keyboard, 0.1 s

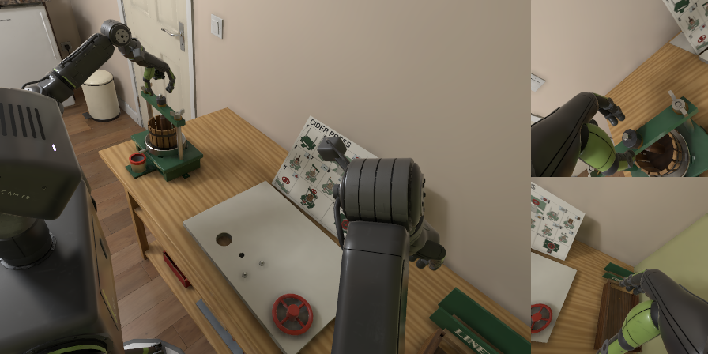R 222 393 268, 0 100 0, 90 0 43, 96, tips 15 -12 123, 21 106 124, 4 106 125, -13 107 122, -28 104 102. L -298 552 1002, 0 100 0, -78 0 -63, 47, tips 15 -15 124, 24 -78 125, 7 -78 125, -10 -40 66, -22 -39 59. Base. Camera 856, 8 67 74, 99 -12 0

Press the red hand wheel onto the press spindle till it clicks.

L> d11 r12 s12 e2 x10 thumb 0 1 1
